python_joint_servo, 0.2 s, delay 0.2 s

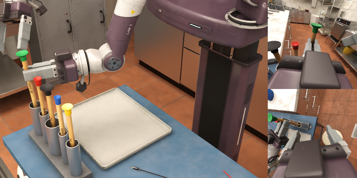R joints 12 40 22 68 55 39 -69, 642 -191 1095, 45 43 -78, 36 -89 -28, 94. L joints -21 51 34 73 0 -66 0, 658 -41 1081, 93 -36 -4, -36 -93 0, 11. Torso joints 832. Base. Camera 922 736 1554, -51 -65 -56, -78 62 -1
right.servo_j([0.201, 0.706, 0.378, 1.192, 0.955, 0.678, -1.212])
right.gripper.move(0.094)
left.servo_j([-0.369, 0.897, 0.599, 1.274, 0.005, -1.159, 0.001])
left.gripper.move(0.011)
torso.move(0.832)
base.move(0.000, 0.000, 0.000)

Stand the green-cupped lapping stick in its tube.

right.servo_j([0.202, 0.704, 0.379, 1.194, 0.957, 0.678, -1.214])
left.servo_j([-0.369, 1.067, 0.611, 1.156, 0.005, -1.263, -0.001])
left.gripper.move(0.000)
